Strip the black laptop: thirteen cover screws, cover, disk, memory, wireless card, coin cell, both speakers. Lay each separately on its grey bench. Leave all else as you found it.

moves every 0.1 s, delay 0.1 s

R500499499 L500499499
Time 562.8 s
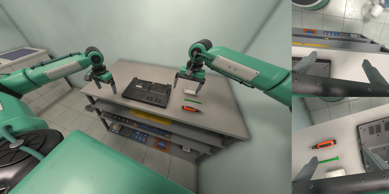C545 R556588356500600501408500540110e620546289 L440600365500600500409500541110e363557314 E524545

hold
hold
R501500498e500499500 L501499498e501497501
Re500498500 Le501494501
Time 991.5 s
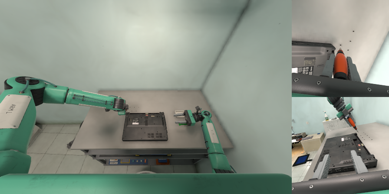C546 R555656349401512499499500600050e595647257 L457660372499588547493453588026e385559317 E500546

L500488499
hold
L500499499
hold
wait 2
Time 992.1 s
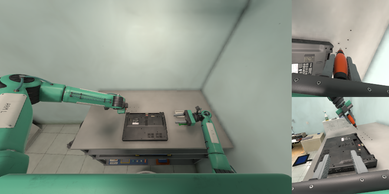C546 R555656349401512499499499600050e595647257 L457657372499588547493453588026e384558317 E500546

hold
L501499499
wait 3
L503498492499511504500e504490503
L508498485497523510500e504491503
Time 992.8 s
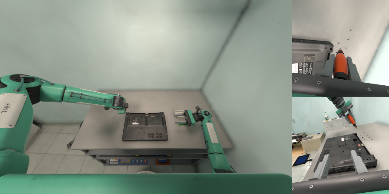C546 R555656349401512499499500600050e595647257 L457657372499588547495453588026e385556318 E500546

L514497477495536516500e507492505
L518497471493545521500e510494507
Re501499503 L521496469492550522500e514495508
L522497467492552522500e518491510
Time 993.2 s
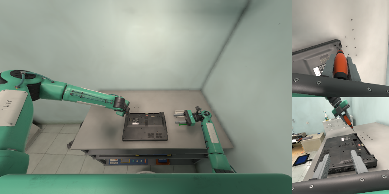C546 R555657349401512499499499600050e595647257 L464656362501592539554467577026e389554320 E500546

L521497467493553519500e515494508
L520497468493554517500e519490509
L519498469492553516500e516496508
L520498468492554515500
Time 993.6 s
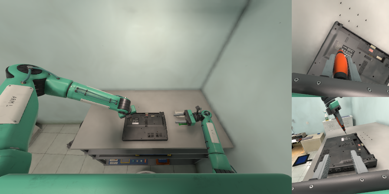C546 R555657349401512499499499600050e595647257 L473655348501596527599495514026e396550324 E500546

L520499468492554512500e523493509
L521497469493555510500e518497507
L520498468493556508500e521496507
L520499467492556507500
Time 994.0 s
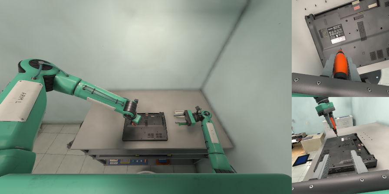C546 R555656349401512499499500600050e595647257 L482654335501599515578509438026e405547327 E500546

L521500468492552506500
L521503469492546505500
L516505475494533503500
L511506482495520501500
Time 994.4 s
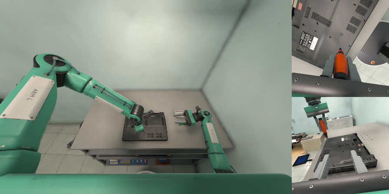C546 R555657349401512499499500600050e595647257 L491655322499600503516503401026e418545331 E500546

L505503490497509500500
L501500496499503499500
hold
L499499499
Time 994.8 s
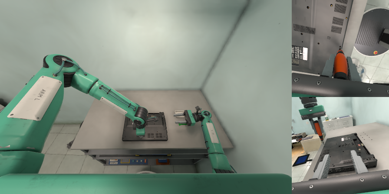C546 R555657349401512499499500600050e595647257 L493657318500600499503499400026e419546331 E500546

hold
hold
L500503500
L500506500
L499506499
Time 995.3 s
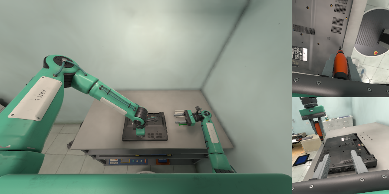C546 R555657349401512499499499600050e595647257 L493658319500600499503499400026e420547331 E500546

L499503499
L499503499
L500505499501496500500
L499504499501475500500
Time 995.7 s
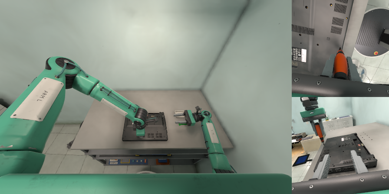C546 R555657349401512499499499600050e595647257 L493660319500600500505500400026e420548332 E500546

L499504499500452500500e492515499
L499504500500442499500e489518499
L499504499500439499500e489518498
L498504499500439499500e489520497
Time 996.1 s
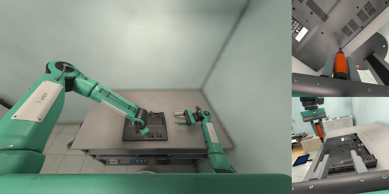C546 R555657349401512499499499600050e595647258 L493660319500600500574500432026e416554331 E500546

L499504499500439499500e488520497
L499504499500440500500
L499504499500439500500
L499504499500439499500
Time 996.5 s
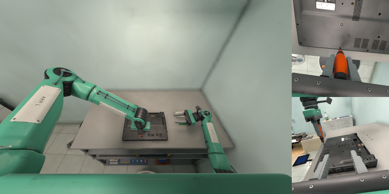C546 R555656349401512499499500600050e595647258 L493659319499600500599501515026e412560330 E500546

L499504498500438499500
L499504498500438499500e490521494
L499504499500439499500e490519494
L499504499499439499500e490522493
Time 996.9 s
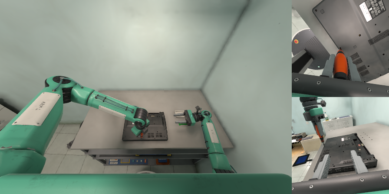C546 R555657349401512499499499600050e595647258 L493660319499600500550500587026e408569328 E500546

L499504499500439499500e491522493
L499504498500439499500
L500504498500439499500
L500504499500439499500
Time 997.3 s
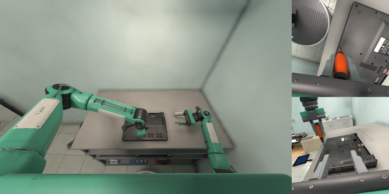C546 R555657349401512499499499600050e595647258 L493660319499600500464500593026e405577325 E500546

L500504499500438499500e493523491
L500504499500439499500e492523490
L500504499500439499500e493524489
L500504499500439499500e494523489
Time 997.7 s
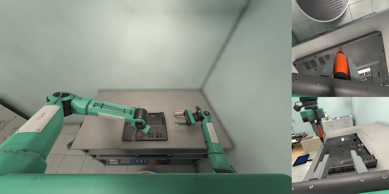C546 R555657349401512499499499600050e595647258 L493660319499600500405499530026e402586321 E500546

L500504499500438499500e495524488
L499504499501438499500e495525487
L499504499501439499500e496525487
L499504500500440499500e497525486
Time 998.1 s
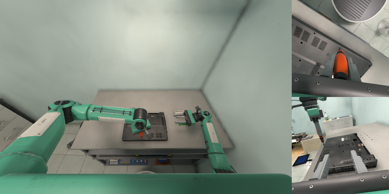C546 R555657349401512499499499600050e595647258 L493659319500600500417500444026e401596317 E500546

L499504500500443499500e498523486
L499504499500463499500
hold
L499504499500497500500
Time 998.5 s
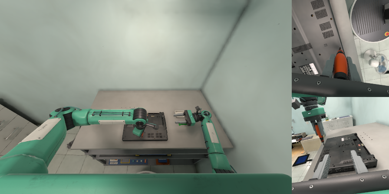C546 R555657349401512499499499600050e595647258 L493660319500600500458500409026e401602313 E500546

hold
hold
L499501499
L499498499500504500500
L499497499500524500500
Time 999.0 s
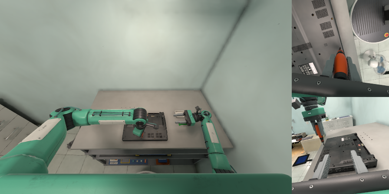C546 R555657349401512499499500600050e595647258 L493659319500600500458500409026e401601313 E500546

L499498499500547500500e500481511
L499499498500558500500
L500498499500559500500e501477512
L500498499500560500500
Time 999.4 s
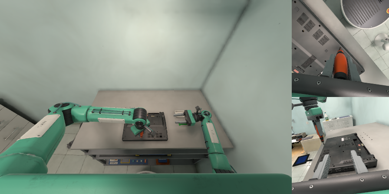C546 R555656349401512499499500600050e595647257 L493659318500600500410500456026e401593318 E500546

L499499499500561500500e503478510
L499500499499560500500
L499499499500560500500e504479509
L499499499500560500500
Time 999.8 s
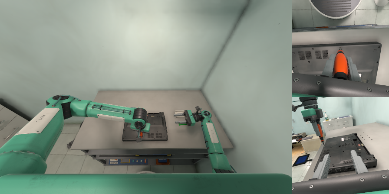C546 R555657349401512499499499600050e595647257 L493659319500600500409500543026e402584322 E500546

L499499499500560500500e506478509
L499499499500560500500
L500499500500560500500
L499499500500560500500e507480507
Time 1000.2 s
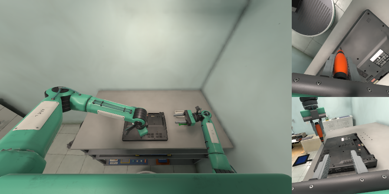C546 R555657349401512499499500600050e595647257 L493659319500600500477500597026e404575325 E500546

L499499499500560500500
L500499499500560500500
L500499499500560500500e510481506
L500499499500560500500
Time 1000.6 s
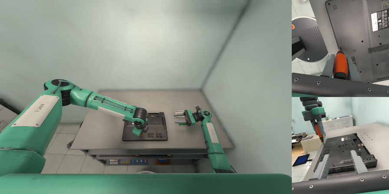C546 R555656349401512499499500600050e595647257 L493659319500600499561501579026e408567328 E500546

L500499499500560500500
L499499499500560500500e509483504
L499499500500561499500
L500499499500560499500
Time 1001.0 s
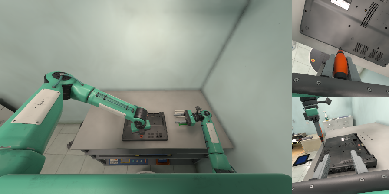C546 R555656349401512499499499600050e595647257 L493659319500600500600500501026e412559330 E500546

L500499499500560500500e510485503
L500499499500560500500
Re500499503 L500499499500560500500e512483503
L499499498500559500500
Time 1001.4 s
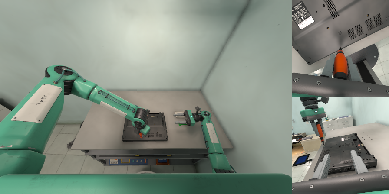C546 R555658349401512499499499600050e595647257 L493660319500600499563500423026e417554331 E500546

L499499498500556500500
L499503499500535500500
L499505499500509499500
L499504499500477499500
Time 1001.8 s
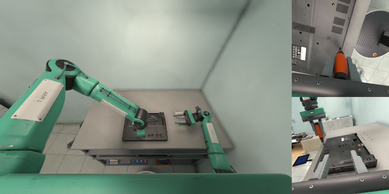C546 R555657349401512499499499600050e595647257 L493660319499600500505500400026e419550332 E500546

L499504499500453500500e493513499
L499504499500442500500
L499504499500438500500
L499504499500438500500
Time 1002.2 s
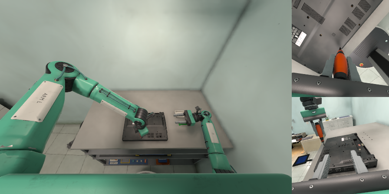C546 R555657349401512499499500600050e595647258 L493659319500600500565500424026e415555331 E500546

L498504499500438499500
L498504499500438499500e488520496
L499504499500438499500e492519496
L499504499500438500500
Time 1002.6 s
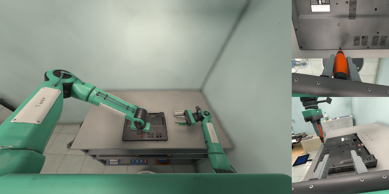C546 R555656349401512499499499600050e595647258 L493659319500600500600500504026e411562330 E500546

L499504499499438500500
L499504498500438499500
L499504498500438499500
L499504498500438499500e492522493
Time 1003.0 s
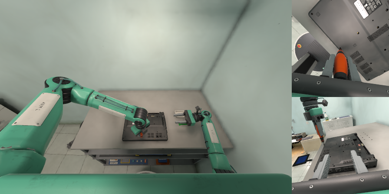C546 R555657349401512499499499600050e595647258 L493659319500600500559500580026e407571327 E500546

L499504499499438499500e493520493
L500504499499438499500
L500504498500438499500
L500504498500438499500
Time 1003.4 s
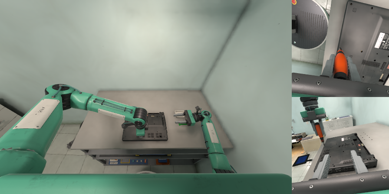C546 R555657349401512499499499600050e595647258 L493659319499600500474500597026e404579324 E500546

L500504499500438499500e493524490
L500504499500437499500e493523490
L500504499500438499500e494524489
L500504499500438499500e494524488
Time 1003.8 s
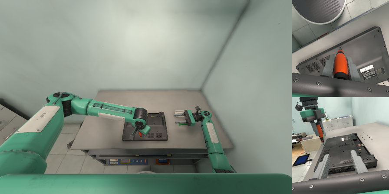C546 R555656349401512499499499600050e595647258 L493659319499600500408499540026e402588321 E500546

L500504499500438499500e495524487
L500504499501438499500e495525486
L500504499501439499500e496526486
L499504499500438499500e497526485
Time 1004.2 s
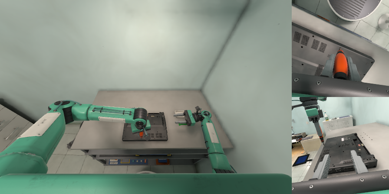C546 R555657349401512499499499600050e595647258 L493660319499600500412499453026e401598316 E500546

L499504500500442499500e498524485
L499504499500463499500
L499504499501486499500
hold
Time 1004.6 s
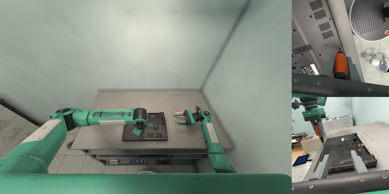C546 R555657349401512499499499600050e595647258 L494659319500600500457500410026e401604312 E500546

L499504499500498500500
hold
hold
L499501499
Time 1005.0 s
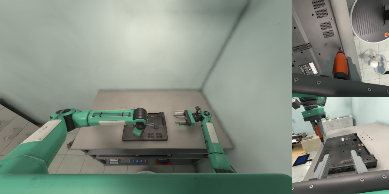C546 R555657349401512499499499600050e595647258 L493659319500600500458500409026e401604312 E500546

L499498499500503499500
L499497500500524499500
L499498499500547500500e500480512
L499499499500558500500
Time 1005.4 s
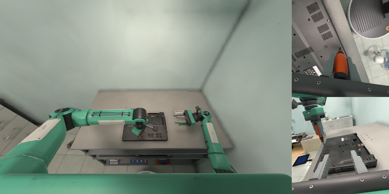C546 R555657349401512499499500600050e595647257 L493659319501600500429500430026e400599314 E500546

L499499499500559500500
L499498499500559500500e503476512
L500499498500560500500
L500499499500560500500
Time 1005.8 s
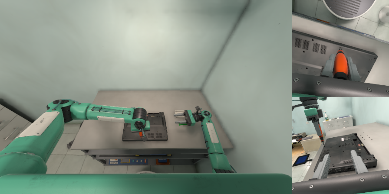C546 R555657349401512499499499600050e595647257 L493659319500600500401500511026e401590319 E500546

L499499499500560500500e503480509
L499499500500559500500
L499499499500560500500e505479509
L499499499500560500500
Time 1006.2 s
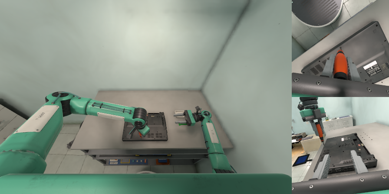C546 R555657349401512499499500600050e595647257 L493659319500600500446501584026e403581323 E500546

L499499499500560500500e507479508
L500499500500560500500
L500499500500559500500
L499499499500560500500e507482506
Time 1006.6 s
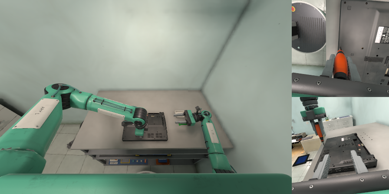C546 R555657349401512499499499600050e595647257 L493659319500600499531501595026e405573326 E500546

L499499499501561500500
L499499499501560500500e509480506
L500499499500560500500
L500499499499560500500
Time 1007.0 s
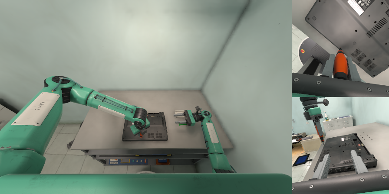C546 R555657349401512499499500600050e595647257 L493659319500600500594500534026e409564329 E500546

L500499499500560500500
L500499499500560499500e511481504
L499499499500560500500
L499499499500559500500
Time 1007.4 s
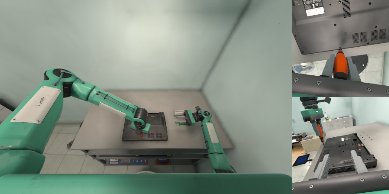C546 R555657349401512499499499600050e595647257 L493659319500600500586500448026e414557330 E500546

L500499499500560500500
L500499499500561500500
L499499499500556500500e509485502
L499502498500535500500
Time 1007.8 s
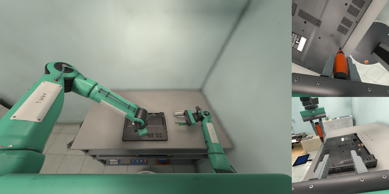C546 R555657349401512499499500600050e595647257 L493659319500600500515500401026e418551331 E500546

L499505499500509500500
L499505499500477500500
L499504499500453499500
L499504499500441499500
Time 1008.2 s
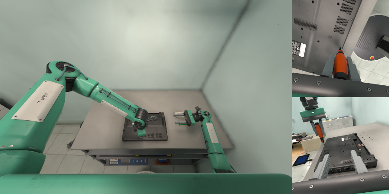C546 R555657349401512499499499600050e595647258 L493660319499600500537500407026e416554331 E500546

L499504499500439499500e489520497
L499504499500438499500e491518497
L499504499500438499500
L499504499500438500500
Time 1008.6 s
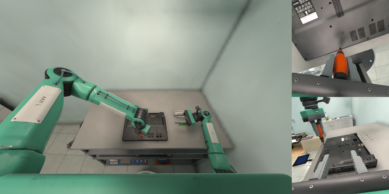C546 R555656349401512499499500600050e595647258 L493659319500600500596500471026e412560330 E500546

L499504499500438499500
L499504499500438499500
L499504499500439499500e491521494
L499504499500438499500e492520494
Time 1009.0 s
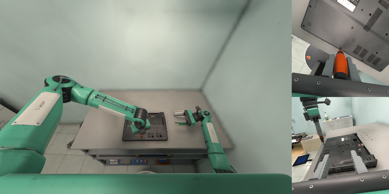C546 R555657349401512499499499600050e595647258 L493659319500600500583500556026e408568328 E500546

L499504499500438499500
L499504499500438499500
L499504499500438499500
L500504499500438499500e493522492
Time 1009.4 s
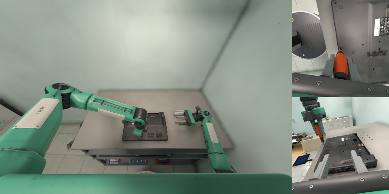C546 R555657349401512499499499600050e595647258 L493659319500600500508500600026e404577325 E500546

L500504499500438499500e494523491
L500504499500438499500e493524490
L499504499500438499500e493524489
L499504499500438499500e494524489
